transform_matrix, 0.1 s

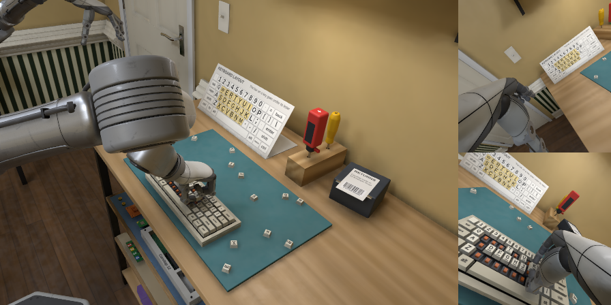R 556 -267 45, 7 -1 -100, 99 -9 7, 4, tips 17 36 122, 19 65 123, 7 47 78, -11 44 69. L 566 321 294, 0 0 -100, -100 0 0, 104, tips 9 10 133, 25 -112 135, 7 -113 135, -11 -113 131. Base. Camera 194 -837 675, 51 63 -58, 80 -60 5
right matrix: 0.086 0.994 0.065 0.556 0.996 -0.086 -0.006 -0.267 -0.001 0.066 -0.998 0.045; gripper: 0.004; thumb: 0.017 0.036 0.122; index: 0.019 0.065 0.123; middle: 0.007 0.047 0.078; ring: -0.011 0.044 0.069
left matrix: 0.001 -1.000 -0.002 0.566 -1.000 -0.001 -0.001 0.321 0.001 0.002 -1.000 0.294; gripper: 0.104; thumb: 0.009 0.010 0.133; index: 0.025 -0.112 0.135; middle: 0.007 -0.113 0.135; ring: -0.011 -0.113 0.131
base: 0.000 0.000 0.000

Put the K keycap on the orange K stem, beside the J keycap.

right matrix: 0.077 0.995 0.058 0.553 0.997 -0.077 -0.007 -0.267 -0.002 0.058 -0.998 0.043; gripper: 0.002; thumb: 0.017 0.037 0.121; index: 0.019 0.064 0.123; middle: 0.007 0.047 0.079
left matrix: 0.001 -1.000 -0.003 0.567 -1.000 -0.001 -0.002 0.322 0.002 0.003 -1.000 0.294
